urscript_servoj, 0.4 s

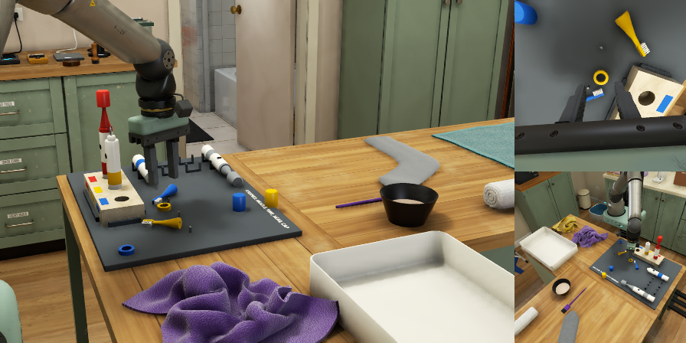R joints -64 38 -25 90 15 57 102, 434 404 84, 2 -4 -100, -92 -40 0, 38. Torso joints 507. Base. Camera 142 -773 524, 36 87 -34, 92 -38 0
servoj([-1.1136, 0.6623, -0.4312, 1.5625, 0.2565, 0.9944, 1.7786])
rq_move(167)
set_torso([0.507])
set_base([0.000, 0.000, 0.0000])

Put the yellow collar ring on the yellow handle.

servoj([-1.0907, 0.6835, -0.4191, 1.5878, 0.3201, 0.9438, 1.8192])
